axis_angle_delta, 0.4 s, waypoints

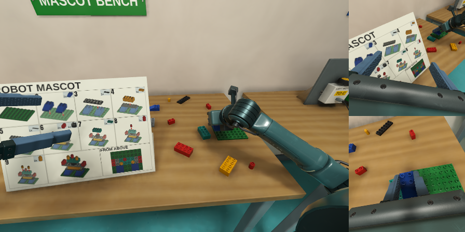R 513 -326 72, 75 -16 -65, -20 -98 1, 30. L 404 139 255, 61 -67 -42, -79 -54 -28, 110. Base. Camera 113 -27 415, 79 -25 -57, -30 -95 0

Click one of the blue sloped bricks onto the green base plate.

right position: -1.8 -0.7 -0.4; rotation: 0.12 0.31 -0.94 1.5; gripper: 0.0
left rotation: 0.60 -0.03 0.80 0.1
base: 0.0 0.0 0.0
